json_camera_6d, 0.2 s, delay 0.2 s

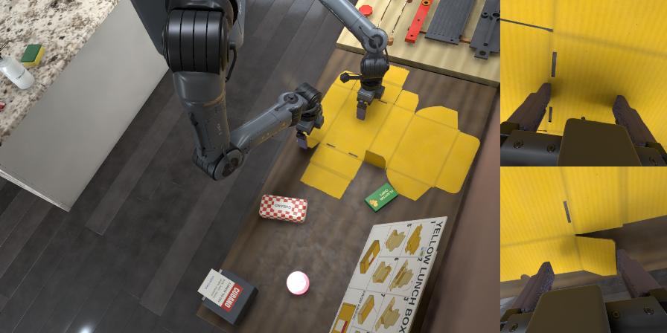R 206 -115 1332, 18 42 89, -51 81 -28, 94. L 419 -219 1396, 17 44 88, -52 80 -31, 94. Base. Camera 2015, -17 -45 -88
{"right": {"position": [0.206, -0.115, 1.332], "rotation": [0.839, 0.403, -0.365, -0.512, 0.812, -0.281], "gripper": 0.094}, "left": {"position": [0.419, -0.219, 1.396], "rotation": [0.840, 0.401, -0.365, -0.515, 0.801, -0.305], "gripper": 0.094}, "base": [0.000, 0.000, 0.000]}

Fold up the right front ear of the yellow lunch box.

{"right": {"position": [0.233, -0.168, 1.332], "rotation": [0.840, 0.401, -0.365, -0.506, 0.822, -0.261], "gripper": 0.066}, "left": {"position": [0.417, -0.215, 1.404], "rotation": [0.841, 0.401, -0.364, -0.515, 0.800, -0.308], "gripper": 0.094}, "base": [0.000, 0.000, 0.001]}
